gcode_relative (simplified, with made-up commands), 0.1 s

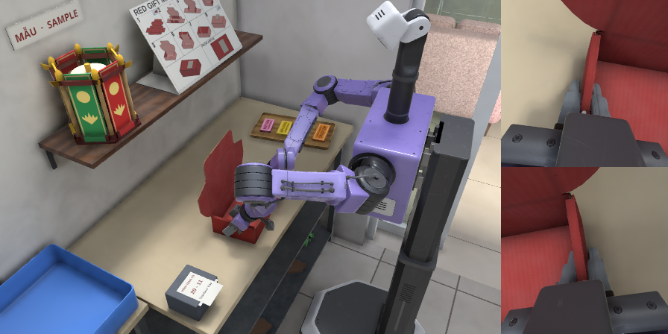R 504 -24 829, 57 1 -82, 4 -100 2, 14. L 495 217 833, 59 5 -81, 5 -100 -3, 15. Base. Camera -44 1104 1947, 35 -69 -63, -91 -42 -3

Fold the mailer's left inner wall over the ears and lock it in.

T1 G91 G1 X0.0 Y0.0 Z0.0 A0.0 B0.0 C0.0 S12.3
T2 G91 G1 X-0.2 Y0.1 Z-1.3 A0.0 B0.0 C0.0 S11.5
